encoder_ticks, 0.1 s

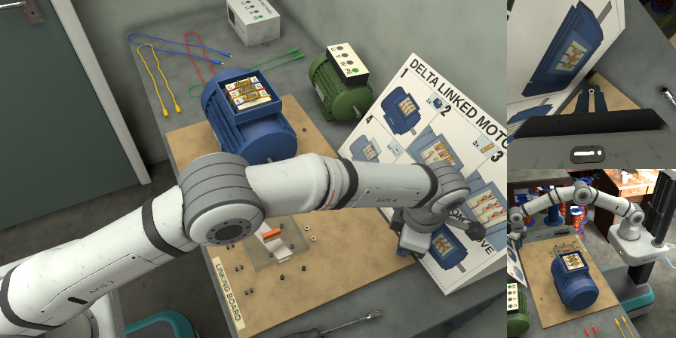R joints 8 59 56 0 65 38, 770 -98 29, 1 0 -100, -72 -70 -1, 9. Torso joints 402. Base. Camera 374 -309 754, 21 59 -78, 92 -39 -5
2137,2714,2680,2049,2792,2480,9,402,0,0,2048

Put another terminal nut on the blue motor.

2133,2694,2687,2049,2805,2473,0,402,0,0,2048
